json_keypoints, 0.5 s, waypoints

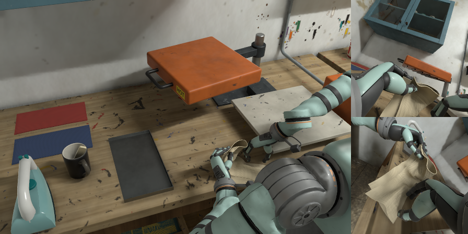R 398 51 34, 0 0 -100, 50 87 0, 38, tips 13 14 104, 18 64 105, 4 65 105. L 397 164 108, 66 -74 -10, -69 -56 -46, 0, tips 13 -32 105, 18 -44 106, 3 -44 106. Camera -271 556 832, 75 -24 -61, -32 -95 -1
{"right": {"points": [397.7, 51.1, 154.3, 383.5, 26.1, 34.2, 412.5, 76.7, 34.4], "thumb": [12.6, 13.8, 104.1], "index": [17.8, 64.4, 105.2], "middle": [3.7, 64.8, 105.2]}, "left": {"points": [316.9, 253.0, 120.2, 389.7, 158.6, 103.3, 403.5, 169.7, 112.4], "thumb": [12.8, -32.3, 105.3], "index": [18.3, -44.2, 106.1], "middle": [3.4, -44.0, 105.7]}}

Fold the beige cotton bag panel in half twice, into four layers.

{"right": {"points": [389.7, 52.4, 154.7, 382.6, 24.9, 34.4, 395.7, 81.9, 34.9], "thumb": [12.7, 13.5, 104.1], "index": [17.8, 64.5, 105.1], "middle": [3.7, 64.9, 105.2]}, "left": {"points": [316.0, 252.5, 120.2, 388.9, 158.2, 103.1, 402.7, 169.3, 112.4], "thumb": [13.6, -44.4, 101.4], "index": [17.2, -35.9, 103.1], "middle": [3.6, -39.9, 103.9]}}
